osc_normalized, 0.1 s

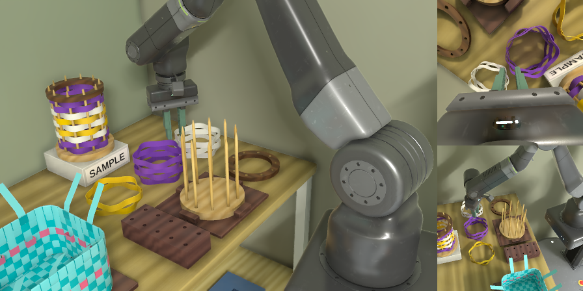R 565 -208 87, 0 0 -100, 68 73 0, 21. Camera -23 680 613, 41 -78 -47, -89 -45 -4

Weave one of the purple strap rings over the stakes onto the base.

[-0.003, 0.000, -0.018, 0.000, 0.000, 0.000, 0.62]
